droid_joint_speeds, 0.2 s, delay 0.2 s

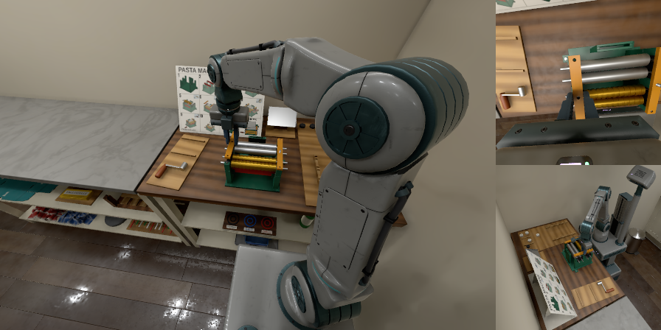R joints -18 12 22 94 -5 74 42, 428 277 162, 0 0 -100, -1 -100 0, 18. Torso joints 389. Base. Camera 1 161 537, 65 9 -75, 14 -99 0

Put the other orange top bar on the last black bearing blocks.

[-0.01, 0.00, 0.00, 0.00, 0.00, 0.00, 0.01, 1.00, 0.000, 0.000, 0.000, 0.00]
